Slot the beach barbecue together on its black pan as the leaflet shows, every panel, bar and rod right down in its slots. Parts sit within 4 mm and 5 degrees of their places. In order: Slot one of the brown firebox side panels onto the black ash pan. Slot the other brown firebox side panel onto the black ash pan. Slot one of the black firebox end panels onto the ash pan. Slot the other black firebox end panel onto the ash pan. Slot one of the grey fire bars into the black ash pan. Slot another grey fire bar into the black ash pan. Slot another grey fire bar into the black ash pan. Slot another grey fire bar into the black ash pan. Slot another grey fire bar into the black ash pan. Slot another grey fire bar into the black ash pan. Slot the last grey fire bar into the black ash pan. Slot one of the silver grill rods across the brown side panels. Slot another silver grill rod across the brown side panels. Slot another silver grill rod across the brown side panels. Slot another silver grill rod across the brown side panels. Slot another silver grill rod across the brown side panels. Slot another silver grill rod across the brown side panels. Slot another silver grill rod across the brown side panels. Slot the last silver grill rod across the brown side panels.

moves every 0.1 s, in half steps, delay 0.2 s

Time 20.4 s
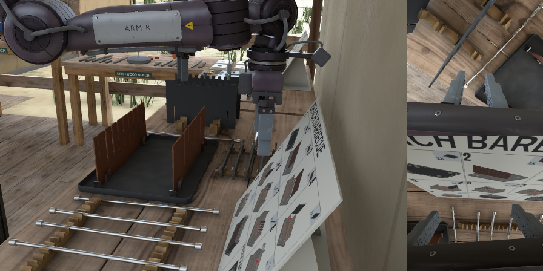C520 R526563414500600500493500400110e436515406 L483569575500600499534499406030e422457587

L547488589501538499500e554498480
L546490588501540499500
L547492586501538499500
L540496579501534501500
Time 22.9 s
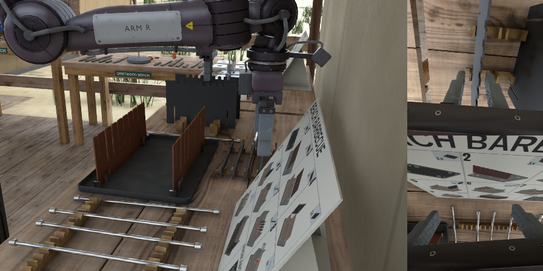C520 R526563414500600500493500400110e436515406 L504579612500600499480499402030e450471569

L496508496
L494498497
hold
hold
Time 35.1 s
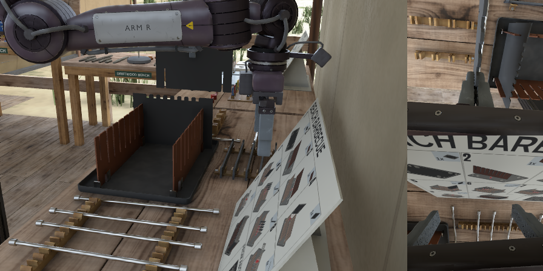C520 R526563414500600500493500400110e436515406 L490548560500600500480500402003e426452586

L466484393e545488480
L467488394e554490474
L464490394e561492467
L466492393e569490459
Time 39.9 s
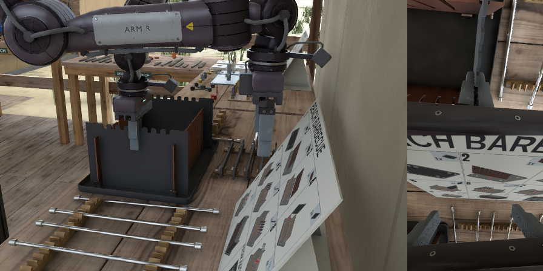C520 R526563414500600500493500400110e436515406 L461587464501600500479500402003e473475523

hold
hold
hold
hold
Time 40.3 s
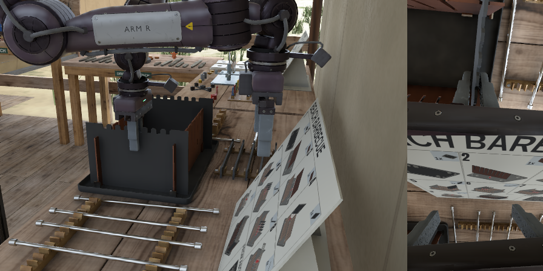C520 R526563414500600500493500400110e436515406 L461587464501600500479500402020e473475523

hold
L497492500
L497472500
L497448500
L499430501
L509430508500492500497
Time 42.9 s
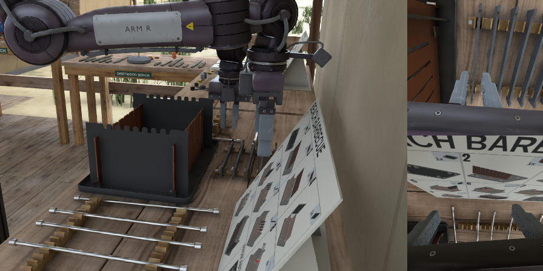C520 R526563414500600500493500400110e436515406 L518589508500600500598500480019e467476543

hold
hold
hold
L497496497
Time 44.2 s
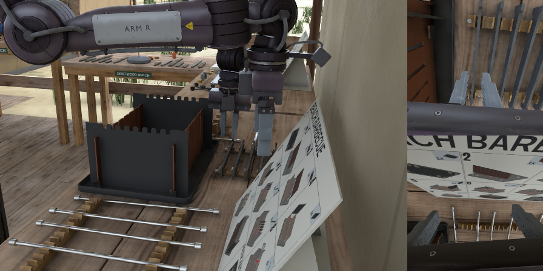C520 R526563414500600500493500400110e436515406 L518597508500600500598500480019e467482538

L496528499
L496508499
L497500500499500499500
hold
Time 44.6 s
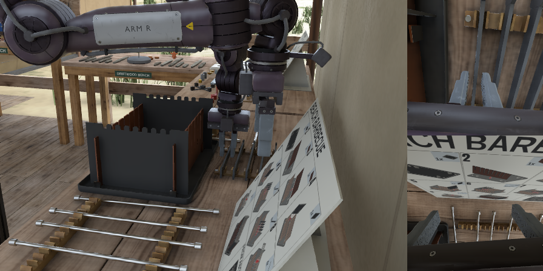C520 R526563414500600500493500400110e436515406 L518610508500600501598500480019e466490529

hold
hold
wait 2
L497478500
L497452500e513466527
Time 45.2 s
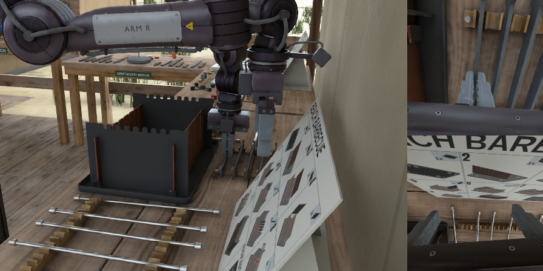C520 R526563414500600500493500400110e436515406 L518610508500600500598500480004e466490529

L496430501500502500500
L490416501500504500500
L484406504500512500500
L475402509500522503500
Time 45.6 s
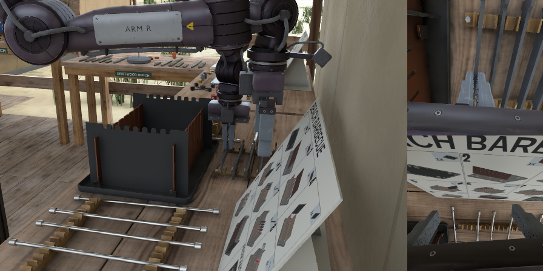C520 R526563414500600500493500400110e436515406 L518601508500600500598500479004e467483536

L460410514500536503500
L451422519501548501500
L445440521501554501500
L444456523501556501500e483462537
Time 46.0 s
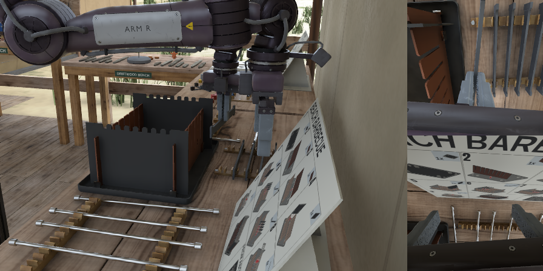C520 R526563414500600500493500400110e436515406 L513581510500600500593500463004e466470551

L441466523501558501500e482466533
L441468523501558501500e475470537
L441468523501556501500e472472537
L444468523501556501500
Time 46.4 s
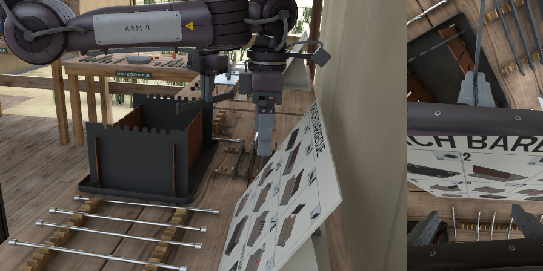C520 R526563414500600500493500400110e436515406 L501570515500600501568501427004e460461562

L444468523501558501500
L442470521501558501500
L442480521501556501500
L445496521503554500500
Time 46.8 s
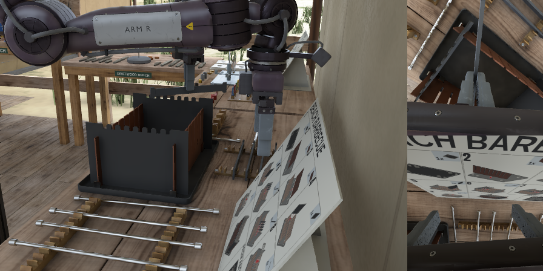C520 R526563414500600500493500400110e436516407 L488564521500600502530502405004e452455571

L451528519503548500500
L462554513500538500500e486528509
L477556509500522500500
L492542503
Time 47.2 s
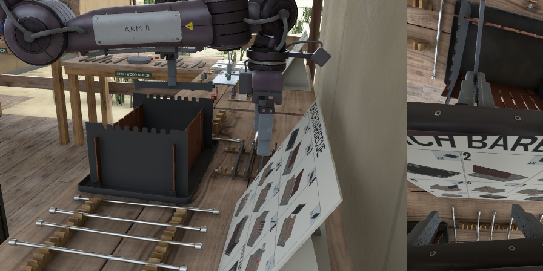C520 R526563414500600500493500400110e436515407 L477564525501600504489504401004e445455577

L497522497
L497504497500500500500
hold
hold
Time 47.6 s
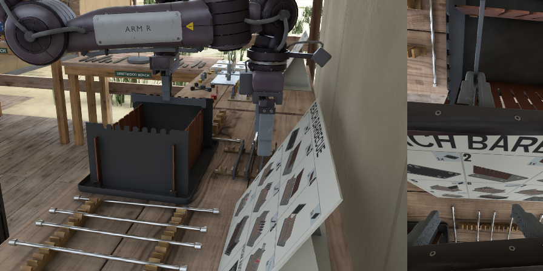C520 R526563414500600500493500400110e436515406 L474574527501600504480504402004e445459576

L499508499500500500508
L500520500
L499524499
L497522497
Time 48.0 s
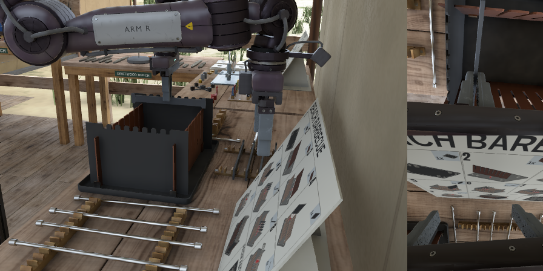C520 R526563414500600500493500400110e436515406 L474575527501600503480504402004e445460576

L499528499504500499500e511526486
L496538499508500497500e520532477
L497544500516500496500e532534465
L500544500520500494500
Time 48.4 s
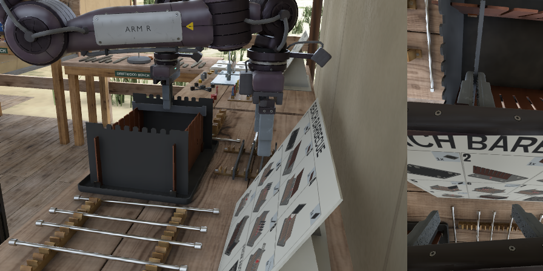C520 R526563414500600500493500400110e436515406 L474581527501600505479505402005e447463574

L499544499518500496500
L497542500514500497508
L497536500507500499500
L497530500
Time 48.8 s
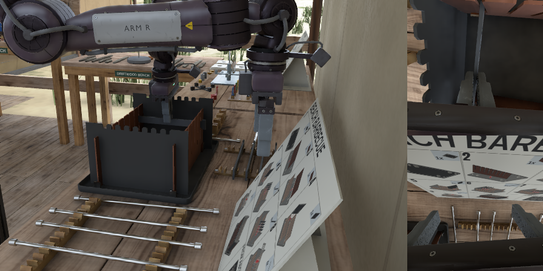C520 R526563414500600500493500400110e436515406 L474592527504598518480518404006e454471566

L497528500
L497526500
L497514500
L499504499
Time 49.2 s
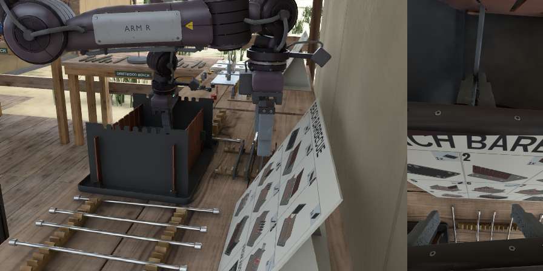C520 R526563414500600500493500400110e436515406 L474599527505598520480521404006e456476562

hold
hold
hold
hold
L499498499
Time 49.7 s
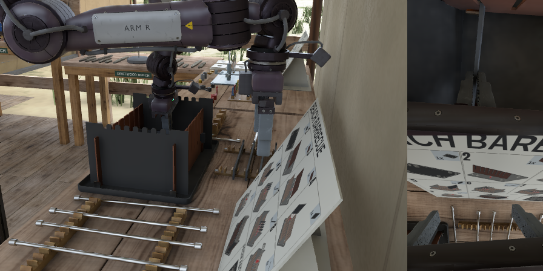C520 R526563414500600500493500400110e436515406 L474601527505598521480521404006e456477561

hold
R497496500
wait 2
R497498497
hold
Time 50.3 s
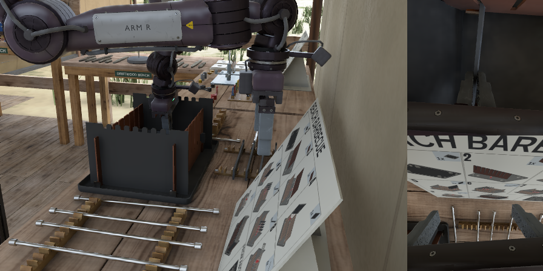C520 R526562414500600500493500400110e436515406 L474601527505598520480521404006e456477561

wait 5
L499498499500500500510
L499498499500500500508
hold
hold
hold
hold
L496496499
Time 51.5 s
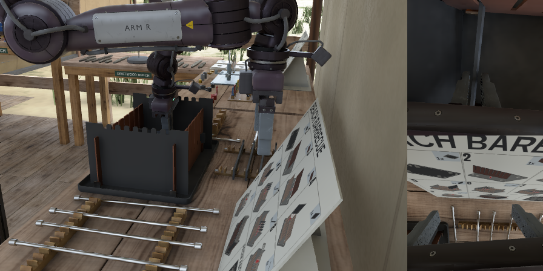C520 R526562414500600500493500400110e436515406 L474601527505598520480521404014e456477561

L496482496
L496462490
L496438487493500501500
L497420489484502504500
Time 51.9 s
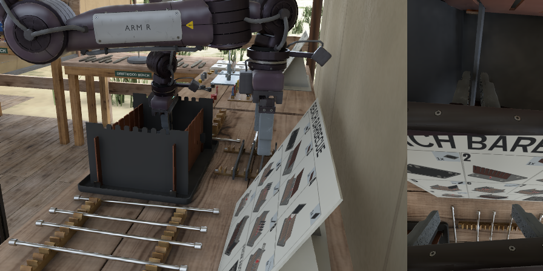C520 R526562414500600500493500400110e436515406 L474598526505598520480521404014e456476562

L506416486482508504500
L518422476482518504500
L535440462487534504500
L554458449493548504500
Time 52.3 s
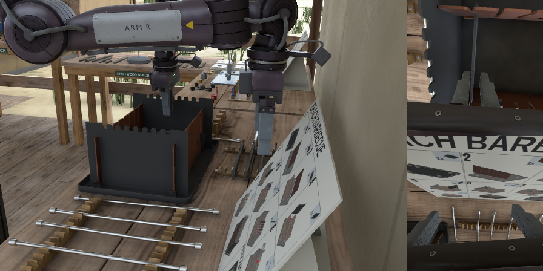C520 R526562414500600500493500400110e436515406 L475581523503600509475509404014e451467570

L562468443497554503500e551480455
R499498496 L563470442497556503500
L559470446497552503500
L551472452497548503500
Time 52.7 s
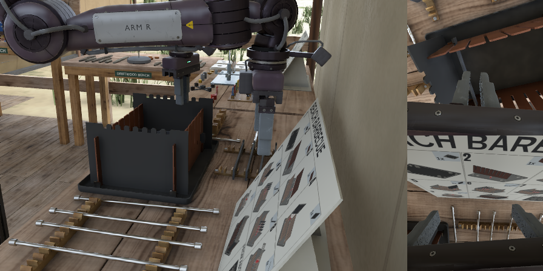C520 R526562414500600500493500400110e436515406 L487572513502600502442503419014e456461567

L539478463499538501500
L527484473499526501500
L513492484499514501500
L503496494
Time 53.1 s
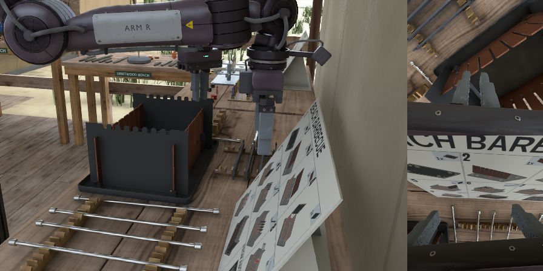C520 R526562414500600500493500400110e436515406 L498567503500600500418500442014e464458557

hold
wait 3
L497500500
L499502501
hold
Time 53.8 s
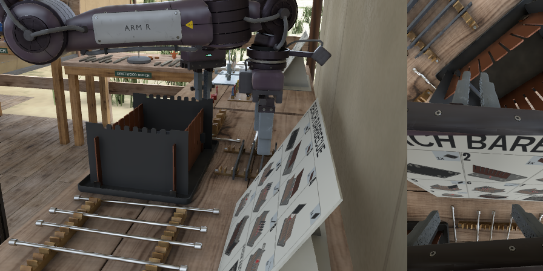C520 R526562414500600500493500400110e436515407 L499567502500600500416500445014e465458555

hold
L497498497
hold
B500504497
B499511491
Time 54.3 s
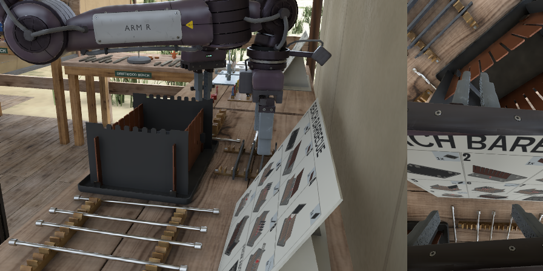C520 R526562414500600500493500400110e436515407 L500567502500600500416500445014e465458555

B498519483
R497498506 B498527476
B498535470
B497542465
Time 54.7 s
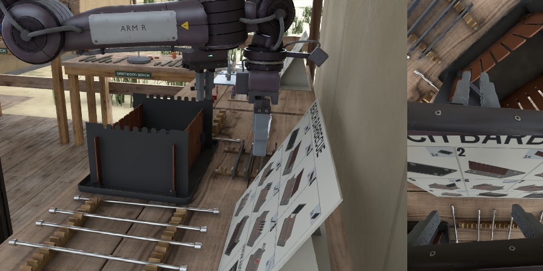C520 R524562414500600500489500401110e435515409 L501567503500600500414500448014e468458557

B497547461
B497551457
B498555453
B498557451
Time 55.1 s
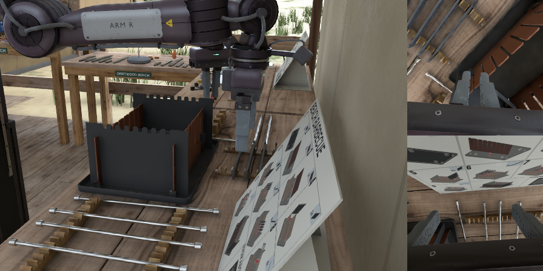C520 R519562418500600500478500402110e429515422 L506567509500600500409500458014e478458565

B497558450
B497558450
B497558451
B497555453
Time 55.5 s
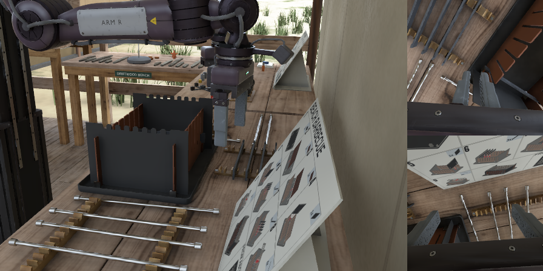C520 R512562423500600500463500407110e425515440 L513567515500600500404500473014e494458574

B497551456
B498546460
B498541465
B498534471
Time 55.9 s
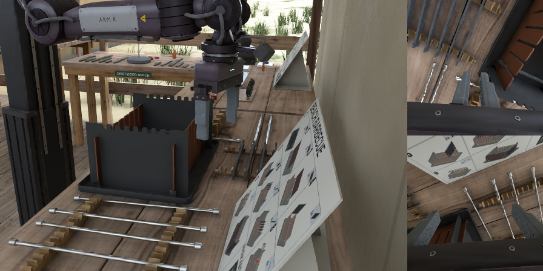C520 R507562429500600500451500413110e422515458 L521567520500600500401500487014e511458581

B498527477
B498519483
B499511490
hold
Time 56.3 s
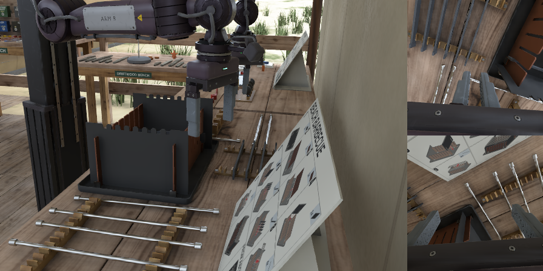C520 R504562432500600500443500418110e423515470 L526567522499600500400499495014e522458584

hold
L497512486500506500506 B500500500
L497528475500512500500
L497546466500516500500
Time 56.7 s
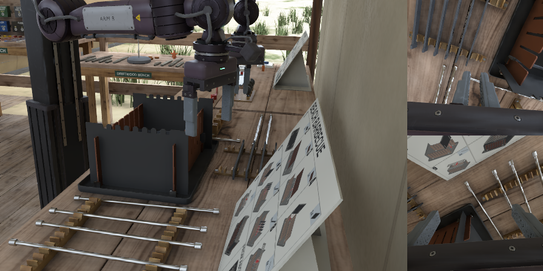C520 R503562432500600500442500418110e423515472 L526567521500600500400500497014e524458584

L497558455500520500500
L496560451499522499500
L496556453499520499500
L496546467499514499500
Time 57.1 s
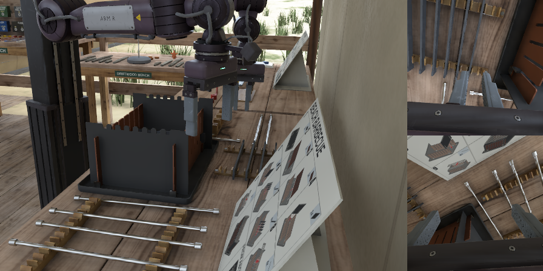C520 R504562432500600500442500418110e423515472 L526579512499600500401499511020e523464574

L496532482499508499500
L497516494
L499504501
L499500501500500500500
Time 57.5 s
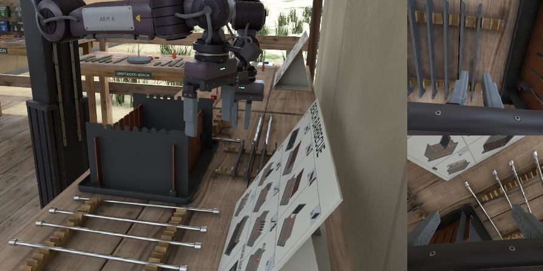C520 R504562432500600500442500418110e423515473 L526588506500600500402500520020e520470564

L499498501
L497502500
L499518501
L497540503
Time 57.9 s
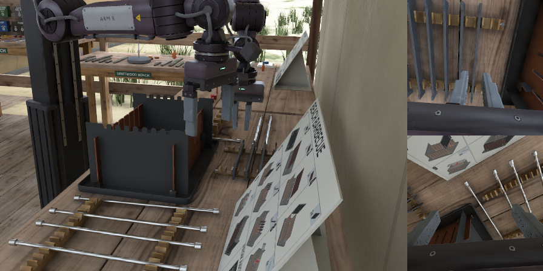C520 R504562432500600500442500418110e423515473 L526588506500600500402500520020e519471563

L497562503
L497576506
L497570503500502500500
L497552500500502500480
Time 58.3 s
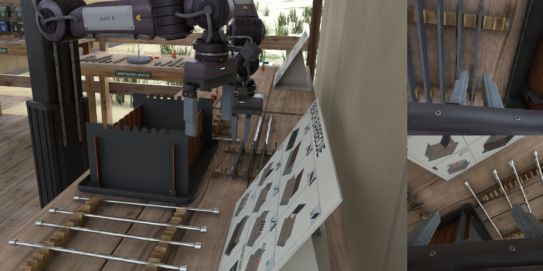C520 R504562432500600500442500418110e423515473 L526600506500600500402500520020e517477560

L497528500
L497510503
hold
hold
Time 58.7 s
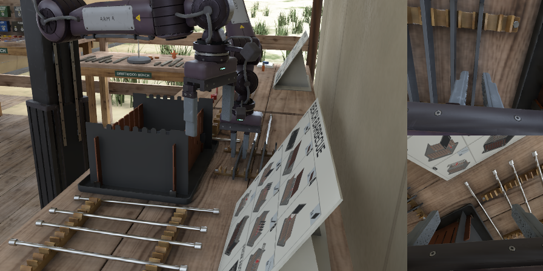C520 R504562432500600500442500418110e423515473 L526610506499600500402499521020e512485556

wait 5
L499496501
hold
hold
L499474501
L499448501
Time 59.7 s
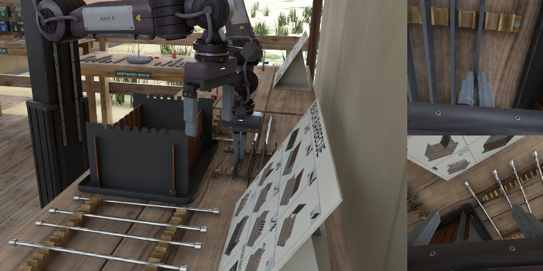C520 R504562432500600500442500418110e423515473 L526610506499600500402499521004e511485556

L497428500500498500500
L494414503
L492402503500494500500
L487396504500490500500
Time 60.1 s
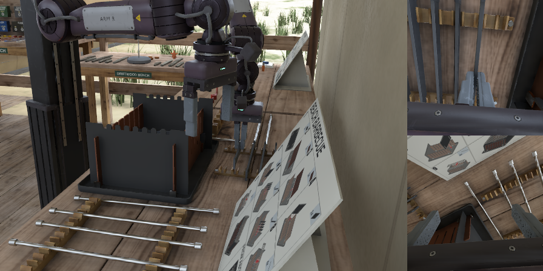C520 R504562432500600500442500418110e423515473 L526600506500600500402500520004e516479560

L477396506501484501500
L467400507501476501500e514450525
L451414510500462500500e510464524
L436434513500448500500e506482523
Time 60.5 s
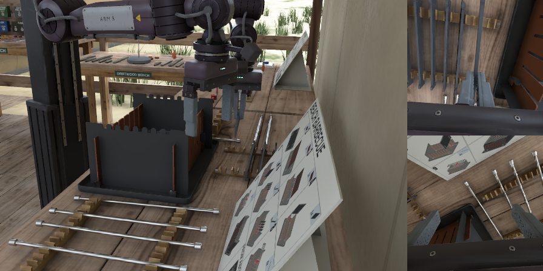C520 R504562432500600500442500418110e423515473 L524578507500600500401500513004e522466568

L431464516501442501500
L428490516501442501500
L427504517503440500500
L427504514501440499500
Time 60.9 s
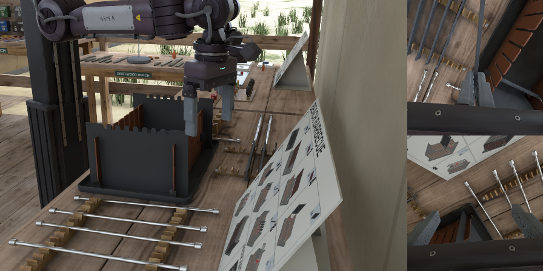C520 R504562432500600500442500418110e423515473 L511564509500600500403500477004e523461574

L425506516500440500500
L427506517500440500500
L427508517500440500500
L427510514500440500500
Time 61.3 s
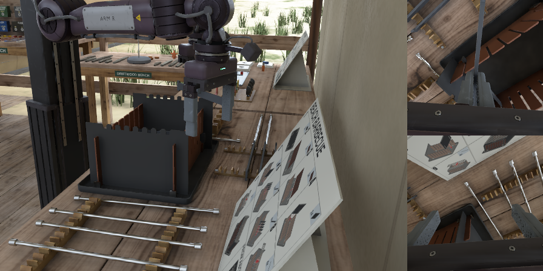C520 R504562432500600500442500418110e423515472 L495565513500600500423500436004e523467574

L429514514501442501500e490526479
L435520514501448501500e491510469
L452528511500462500500e491510472
L470528507500476500500
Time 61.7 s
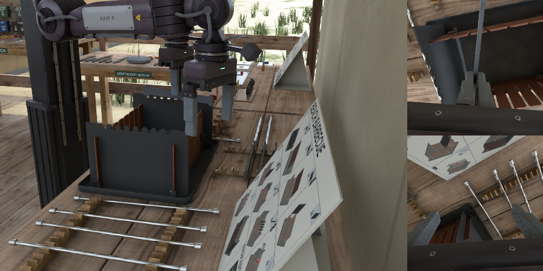C520 R504562432500600500442500418110e423515472 L480568516499600500459500409004e521474571

L484518504500488500500
hold
hold
hold
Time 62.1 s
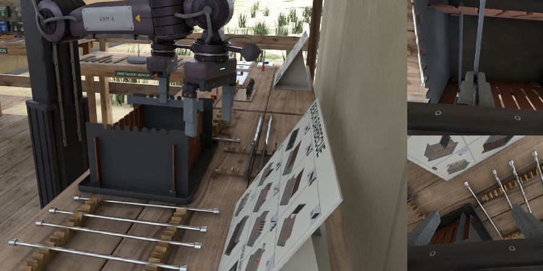C520 R504562432500600500442500418110e423515472 L472574518499600501479500402004e519477567

L500508500499500499500
L501520501499498499500
L500524503
L499524501499500499500
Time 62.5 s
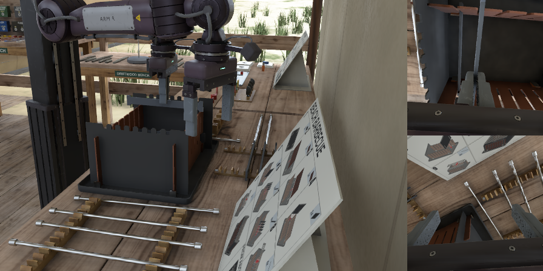C520 R504562432500600500442500418110e423515472 L473575518500600500479500402004e519477568

L496528501
L497536500
L499546501
L499552501
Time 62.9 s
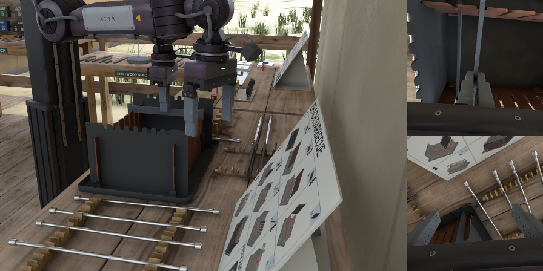C520 R504562432500600500442500418110e423515472 L473581518500600499480500402004e518480568

L499554501
L499552501
L497546503
L497536500
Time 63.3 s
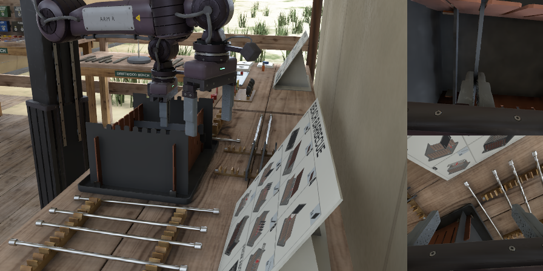C520 R504562432500600500442500418110e423515472 L473593518500600500480500402004e515486567

L497518500
hold
hold
hold
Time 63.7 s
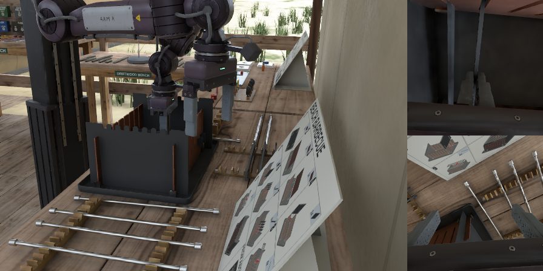C520 R504562432500600500442500418110e423515472 L473601518500600499480500402004e513490566

hold
hold
L500500503
hold
hold
L497498500
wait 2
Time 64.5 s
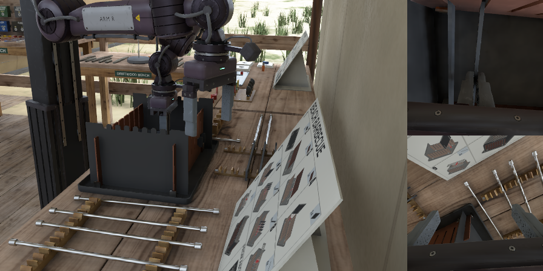C520 R503562432500600500442500418110e423515472 L473601518500600499480499402004e513490567

hold
L499498501500500500510
hold
hold
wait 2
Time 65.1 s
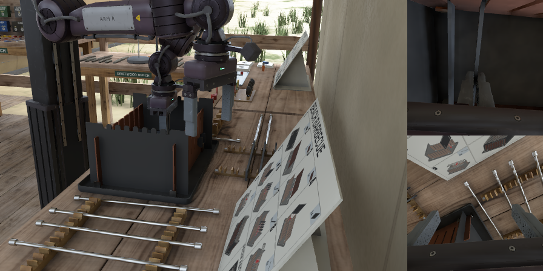C520 R504562432500600500442500418110e423515472 L473601518500600500480500402004e513490567

hold
hold
L499484501
L499464501
L500436500
